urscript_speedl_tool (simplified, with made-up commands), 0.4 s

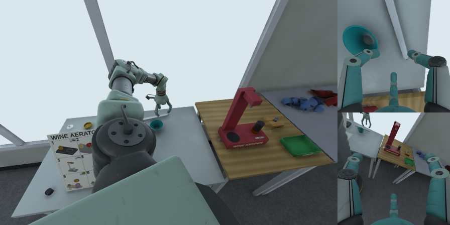R 434 249 -193, -2 42 91, 100 5 -1, 142, tips 0 -82 147, 71 41 147, -71 41 147. L -49 634 668, 0 100 -1, -44 1 90, 71, tips 0 43 146, 38 -22 147, -38 -22 147. Base. Head 63 44. Camera 687, 0 70 72, 100 0 0

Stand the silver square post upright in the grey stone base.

right: speedl(in_tool([0.000, -0.001, 0.000, 0.00, 0.00, 0.00]), a=5)
right: rq_move(0)
right: set_thumb([0.000, 0.000, 0.000])
right: set_index([0.000, 0.000, 0.000])
right: set_middle([0.000, 0.000, 0.000])
left: speedl(in_tool([0.088, 0.067, 0.092, 0.01, 0.01, 0.29]), a=5)
left: rq_move(128)
left: set_thumb([0.000, 0.000, 0.000])
left: set_index([0.000, 0.000, 0.000])
left: set_middle([0.000, 0.000, 0.000])
set_base([0.000, 0.000, 0.000])
set_head([0.00, 0.00])
